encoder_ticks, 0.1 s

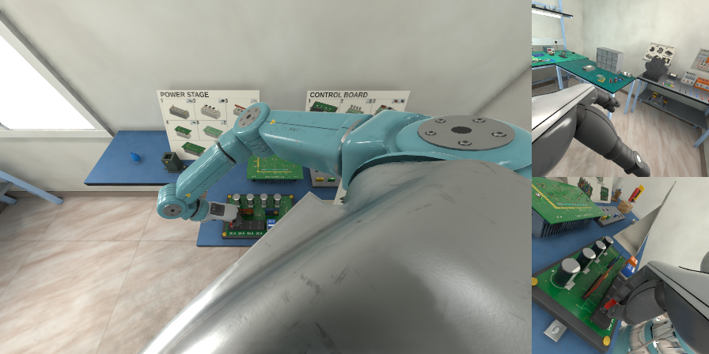R joints 71 7 -111 76 -89 99 28, 329 -112 856, -3 -4 -100, -68 -73 6, 2, tips 15 38 125, 20 55 126, 4 56 125. L joints 133 36 -134 141 66 -106 -148, 421 297 1185, 76 11 -64, 15 -99 0, 96, tips 15 12 123, 21 -106 124, 4 -106 125. Torso joints 404. Base. Head -44 56. Camera 90 -49 1448, 40 -38 -83, -69 -72 0
2856,2126,785,2915,1037,3169,2365,2,15,38,125,20,55,126,4,56,125,3565,2463,526,3658,2797,841,364,96,15,12,123,21,-106,124,4,-106,125,404,0,0,2048,1551,2686

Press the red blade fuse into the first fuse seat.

2850,2122,782,2906,1032,3164,2362,0,17,54,119,20,43,122,4,51,123,3565,2463,527,3658,2798,841,364,96,15,12,123,21,-106,124,4,-106,125,404,0,0,2048,1552,2686
